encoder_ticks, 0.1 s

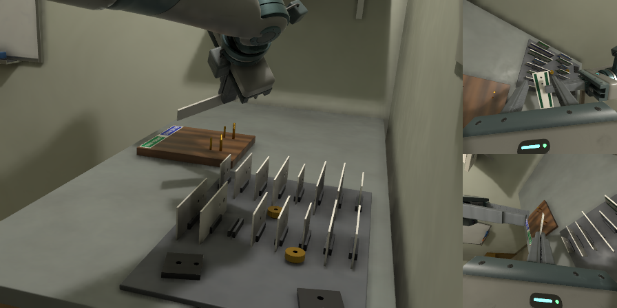R joints 94 72 -103 103 -39 50 -5, 583 -294 174, 17 81 -57, 27 -59 -76, 1. L joints 95 3 -90 90 -99 56 -96, 615 -248 216, 24 -55 -80, -20 -83 51, 63. Torso joints 782. Base. Camera 291 -1109 338, 33 89 -30, 94 -33 6
3118,2871,872,3217,1609,2617,1995,1,3134,2086,1030,3075,917,2689,953,63,782,0,0,2048

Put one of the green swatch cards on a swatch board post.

3096,2877,884,3228,1649,2579,1990,0,3133,2086,1029,3076,916,2689,953,63,782,0,0,2048
